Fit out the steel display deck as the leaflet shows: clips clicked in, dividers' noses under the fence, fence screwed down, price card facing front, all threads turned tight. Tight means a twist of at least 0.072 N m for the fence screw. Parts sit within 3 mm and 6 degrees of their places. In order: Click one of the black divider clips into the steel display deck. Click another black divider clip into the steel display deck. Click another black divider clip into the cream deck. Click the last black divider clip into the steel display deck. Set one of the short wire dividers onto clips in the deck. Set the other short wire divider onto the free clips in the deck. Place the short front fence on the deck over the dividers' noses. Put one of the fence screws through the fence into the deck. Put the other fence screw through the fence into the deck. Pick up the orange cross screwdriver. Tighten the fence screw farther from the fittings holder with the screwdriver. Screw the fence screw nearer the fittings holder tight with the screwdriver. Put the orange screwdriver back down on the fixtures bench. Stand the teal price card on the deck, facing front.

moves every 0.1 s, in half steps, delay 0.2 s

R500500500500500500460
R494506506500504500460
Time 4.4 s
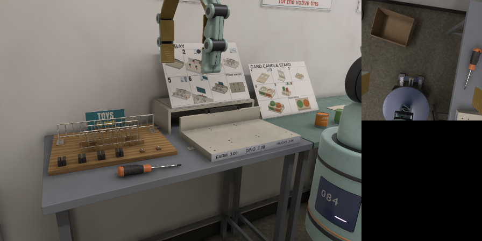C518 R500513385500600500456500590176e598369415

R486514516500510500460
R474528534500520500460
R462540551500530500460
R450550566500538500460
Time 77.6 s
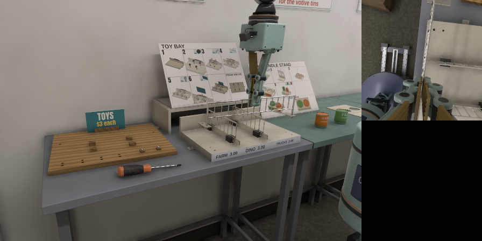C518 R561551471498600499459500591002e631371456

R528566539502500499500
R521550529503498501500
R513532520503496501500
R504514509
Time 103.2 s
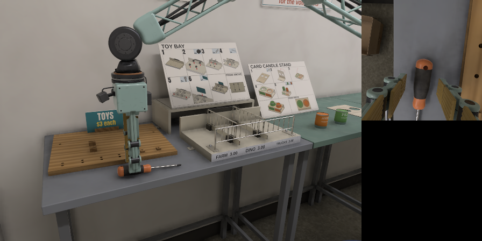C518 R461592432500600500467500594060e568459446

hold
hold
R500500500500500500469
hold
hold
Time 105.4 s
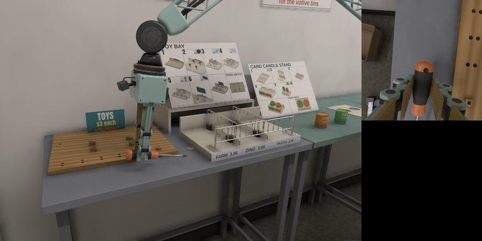C518 R470582440482598492462500593032e583433455

R556478549490492521500
R550488544491494515500
R540498532494496509500
R525504517
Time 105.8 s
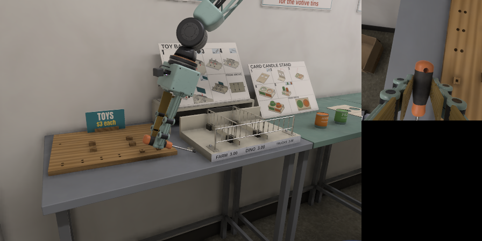C518 R481577449466593485458500591032e594419462

R518496510502498496500
R523474509505498490500
R530452514507500486500
R539442520510500482500
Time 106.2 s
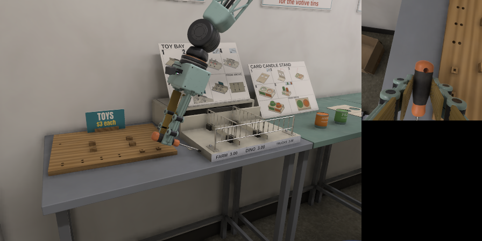C518 R487575453466593483456500590033e599413467

R540446522510500482500
R543452522509500480507
R546456523509500480500
R550462525509500480500
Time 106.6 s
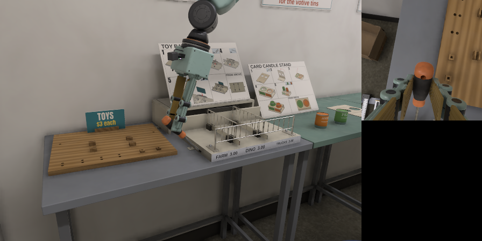C518 R495564457477597489456500590032e606407467

R552466526510500479500
R554472525511500481500
R555480526511500481500
R556486528509500480500
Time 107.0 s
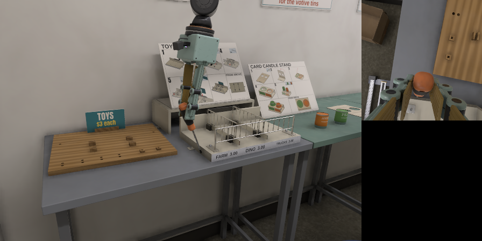C518 R505557462487599494456500590032e609403467

R550490525507500481500
R530496514
R509500503503500493500
hold
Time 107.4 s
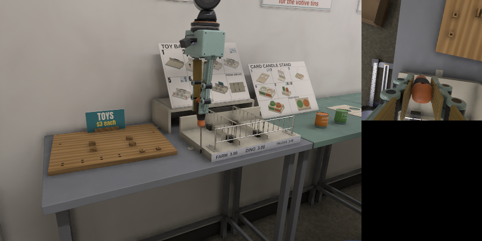C518 R515554467498600499456500590032e612401467

R499502498501500497490
R502500499
R502498499500500500500
hold
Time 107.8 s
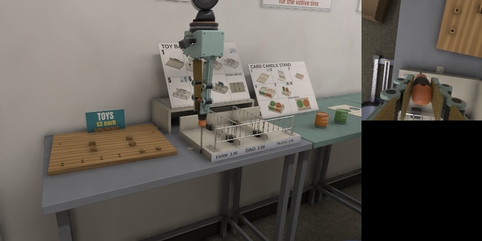C518 R516555467500600500456500590031e612401467

R500500500
hold
hold
R500488500
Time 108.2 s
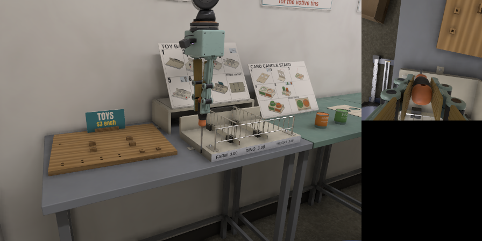C518 R516555467500600500456500590031e612401467

R501474502
R509452503500496500500
R520436509500490500500
R540424517502480499500
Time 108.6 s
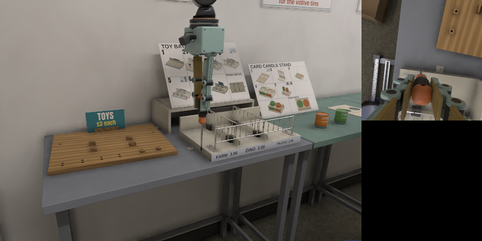C518 R516550468500600500456500590031e614399467

R557426525502470499500
R572426530501462497500
R577426534499460498500
R582438538501458497500
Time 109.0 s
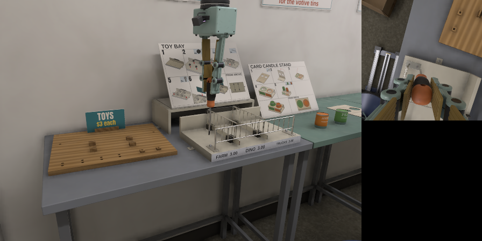C518 R525536471499600500442499581031e624392468

R587452539499458496500
R594472542501458494500
R600488544502460496500
R603498545502460496500
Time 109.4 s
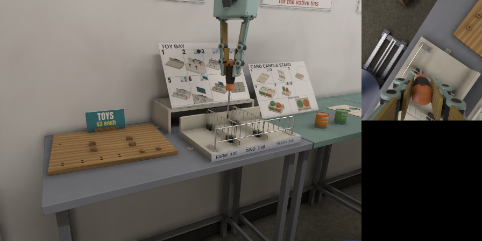C518 R542524479498600499420499560031e643381471

R603498545502458496500
R602498546502458496500
R603500545501458494500
R600506544502458496500
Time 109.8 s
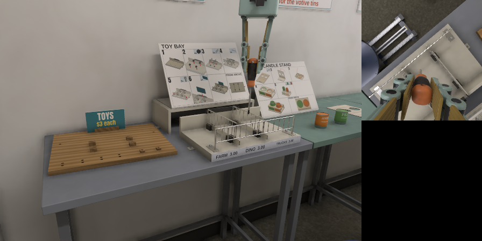C518 R566524490498600499405498530031e664373474

R594514542502458496500
R586528537502458496500
R577542534502458496500
R568554532502458496500
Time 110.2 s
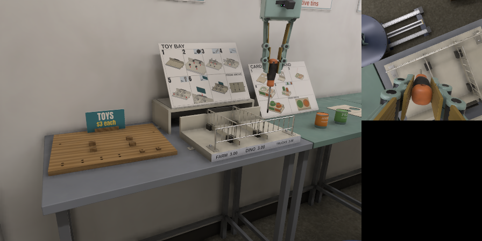C518 R586527498498600499400498500031e677369476

R565558530502460496500
R561556527503462498500
R559552524503464498500
R545540518503470498500
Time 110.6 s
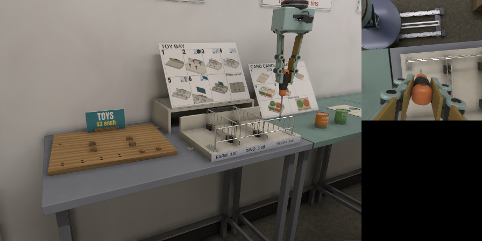C518 R598537504499600499403499474031e678369478

R528526513503480498500
R513510506
hold
R500500500
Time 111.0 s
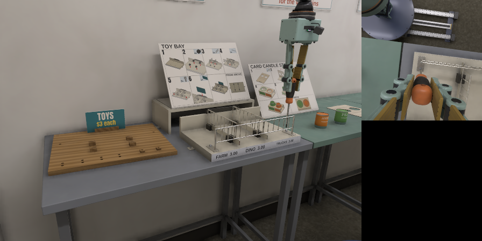C518 R606544507499600500410499456031e678369480

hold
hold
R502498499498500501500
R499502498
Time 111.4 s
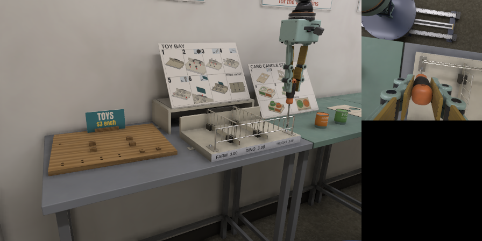C518 R606544507500600500410500456031e677369480

R498506497
R495510496
R498510497
R499510498
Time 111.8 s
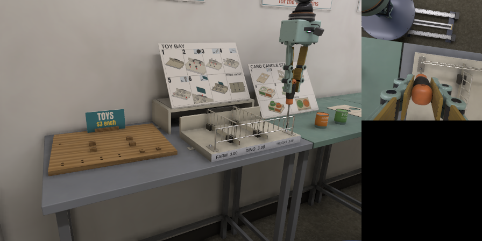C518 R606545507500600500410500456031e677370480

R500510500
R500508500
hold
hold
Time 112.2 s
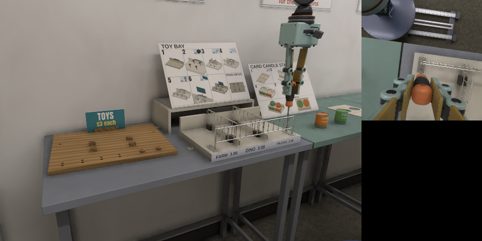C518 R606547507500600500410500456031e675370481

R501506502498534501500
R499506503498570501500
R498506501500586500500
R497506502499586498500
R498506501500586500500
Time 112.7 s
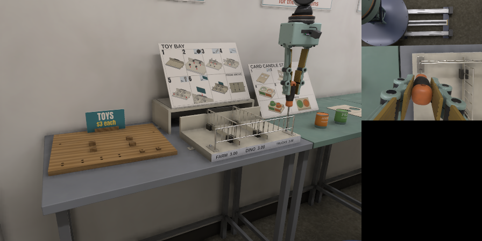C518 R606547507499600500402499479031e675370481

R501506504498588501500
R499506503500588500500
R501506502500588500500
R501506502500588500500
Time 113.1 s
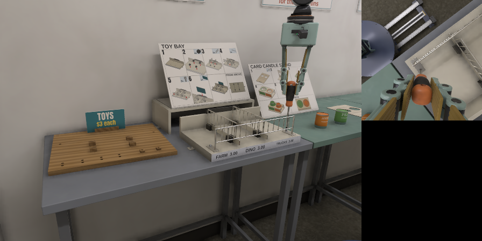C518 R606547507500600500408500540031e674370481

R504504499501588502500
R505504504498586501500
R503504501500586500500
R503504501500588500500
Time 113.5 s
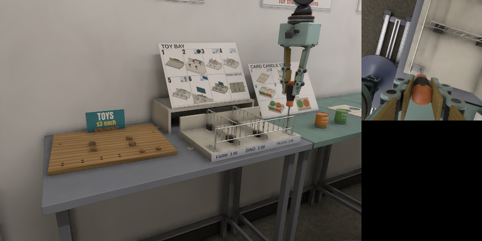C518 R606547508500600500456500590031e675370481

R501504502499588498500
R502504503497586499500
R501504502499586498500
R502504496502588499500
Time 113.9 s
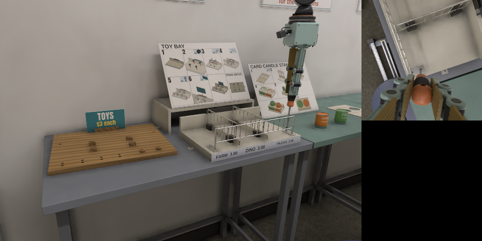C518 R607547508500600500510500600031e675370481

R503504498500588500500
R506504498498586501500
R503504498500586500500
R501504497499586498500
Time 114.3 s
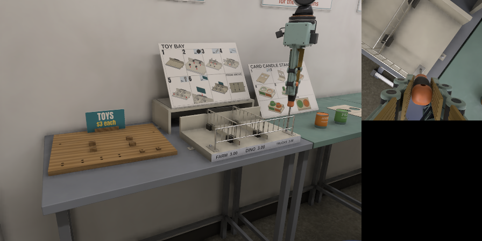C518 R607547508499600500572501570031e676370481

R501504497499584498500
R502504499497582499500
R502504496500584500500
R499504496499584498500
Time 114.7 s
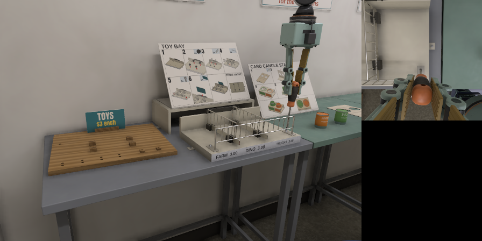C518 R608547507499600500599501516031e676370481

R499504496499584498500
R500504500497582499500
R499504498497582499500
R499504498497582499500
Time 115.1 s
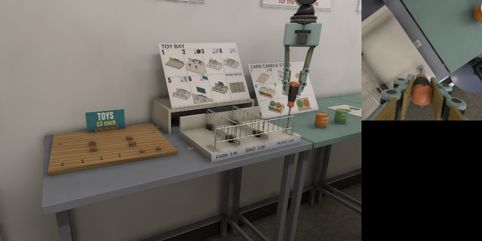C518 R608547507500600501590501457031e676370481

R499504496500584500500
R499504496500582500500
R497504499497582499500
R497504499497584499500
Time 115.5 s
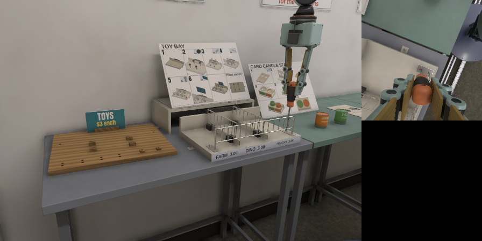C518 R607547506500600500558500418031e676370480

R499504498498584501500
R498504497500572500500
R498504497500540500500
R498504501497512499500
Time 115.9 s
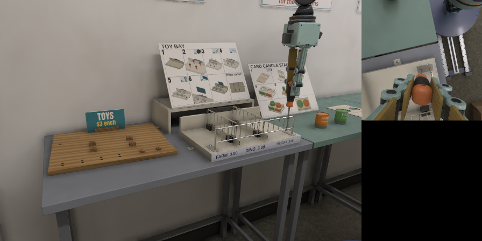C518 R607547506499600501494501400031e676370480

hold
hold
R498496501
R501490502498494501500
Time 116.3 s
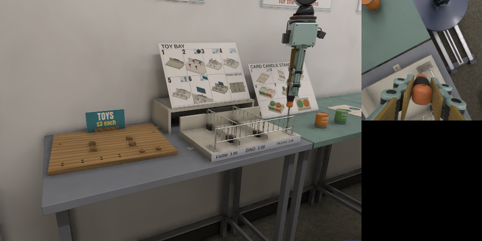C518 R607547506500600501484501401031e676370480

R501490502498466501500
R502494503498436501500
R501500502500420500500
R502500499502418499500
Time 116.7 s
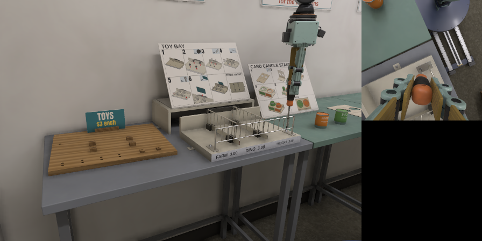C518 R607546506499600500500500400031e677370480

R500500500502418499500
R502498503500418500500
R504500502500416500500
R503500501500416500500
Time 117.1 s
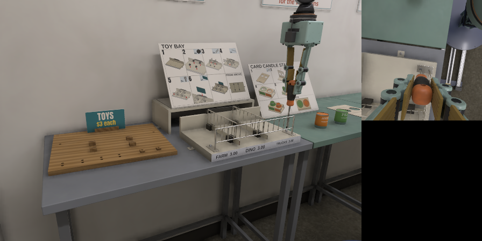C518 R607546506500600500550500414031e677370480

R499500503500418500500
R501500504500418500500
R501500504500418500500
R501500504500416500500
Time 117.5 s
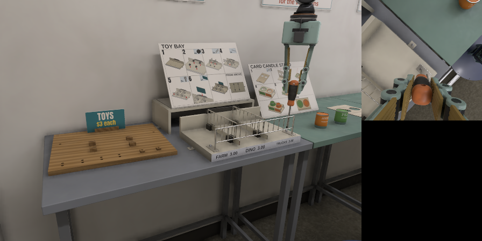C518 R608546507500600500591500458031e677370480

R499498506500416500500
R499500503500418500500
R497500499502418499500
R499500498503416501500
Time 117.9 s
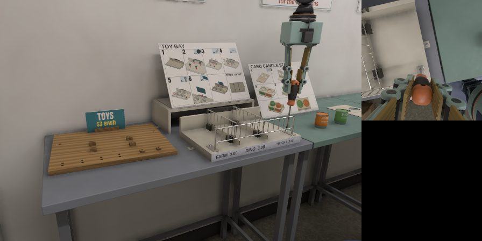C518 R608546508500600499597500525031e677370481

R498498501500416500500
R499498503498416501500
R498500504498416501500
R498500501500418500500
